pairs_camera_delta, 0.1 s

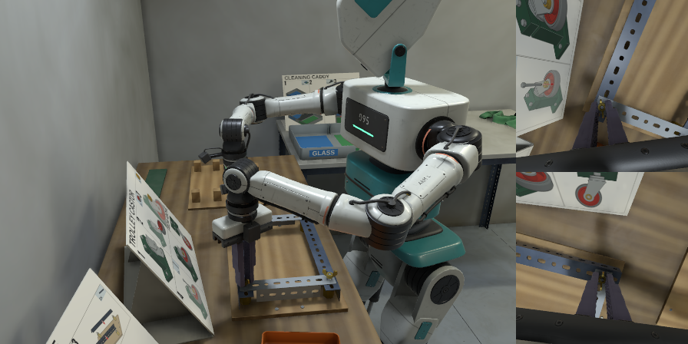R -61 124 1318, 2 91 41, -22 -39 89, 14. L -31 244 1044, 2 91 41, 81 -25 53, 14. Base. Camera 728, -2 -91 -41

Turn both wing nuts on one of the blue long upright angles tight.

R: rotation rx=+0.3 ry=+16.0 rz=+7.1 grip=-14 | L: position x=+0 y=+1 z=-1 rotation rx=+0.4 ry=+23.7 rz=+10.6 grip=-14 | base forward=+0 left=+0 turn_left=+0.0
